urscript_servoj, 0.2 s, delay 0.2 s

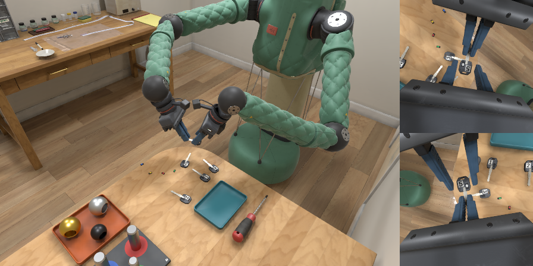R joints 89 11 -92 59 -61 78 -74, 934 127 88, -24 44 -87, 88 47 0, 6. L joints 53 30 -35 92 66 -91 -22, 913 165 96, 25 -45 -86, -88 -47 -1, 39. Torso joints 564. Camera 1428 660 726, -55 -52 -65, -70 71 3
servoj([1.5555, 0.1934, -1.6132, 1.0273, -1.0702, 1.3565, -1.2998]) # right
rq_move(241) # right
servoj([0.9337, 0.5222, -0.6116, 1.6007, 1.1575, -1.5884, -0.3911]) # left
rq_move(165) # left
set_torso([0.564])

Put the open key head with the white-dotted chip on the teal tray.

rq_move(255) # right
servoj([0.9205, 0.5226, -0.6082, 1.5995, 1.1578, -1.5688, -0.4089]) # left
